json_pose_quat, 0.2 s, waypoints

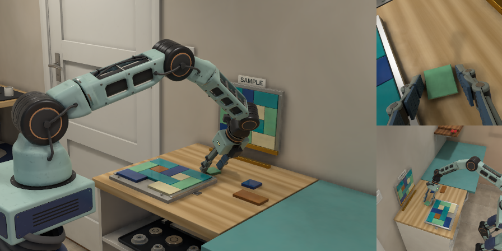R 698 23 27, 18 60 -78, 96 -28 1, 57. Base. Camera -573 -982 640, 72 63 -28, 66 -75 2
{"arm": {"position": [0.698, 0.023, 0.027], "rotation": [0.198, -0.753, -0.567, -0.269], "gripper": 0.057}, "base": [0.000, 0.000, 0.000]}

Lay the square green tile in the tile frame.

{"arm": {"gripper": 0.017}}
